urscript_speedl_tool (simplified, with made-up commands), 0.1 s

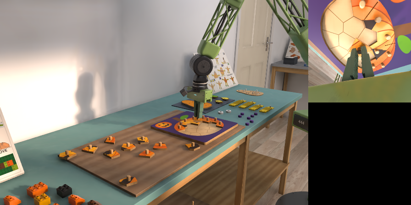R 199 437 1266, -1 100 0, -60 0 80, 10. Base. Camera 497, 0 28 96, 100 0 0

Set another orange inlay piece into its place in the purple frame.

speedl(in_tool([-0.140, 0.040, 0.004, 0.00, -0.04, 0.34]), a=5)
rq_move(235)
set_base([0.000, 0.000, 0.00])
